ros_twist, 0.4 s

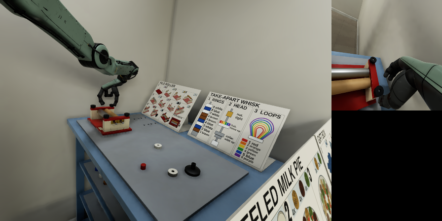R 574 430 113, -1 -1 -100, -73 68 0, 56, tips 16 18 148, 31 92 150, 8 93 150, -13 48 80. Base. Camera 123 -541 370, 68 69 -25, 73 -68 13

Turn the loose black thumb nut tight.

twist: {linear: {x: 0.003, y: -0.006, z: 0.001}, angular: {x: 0.00, y: 0.00, z: 0.00}}
gripper: {position: 0.059}
thumb: {thumb_x: 0.004, thumb_y: -0.002, thumb_z: 0.000}
index: {index_x: 0.001, index_y: -0.003, index_z: -0.001}
middle: {middle_x: 0.000, middle_y: -0.006, middle_z: 0.001}
ring: {ring_x: 0.000, ring_y: 0.000, ring_z: 0.000}
cmd_vel: {linear: {x: 0.000, y: 0.000}, angular: {z: -0.002}}
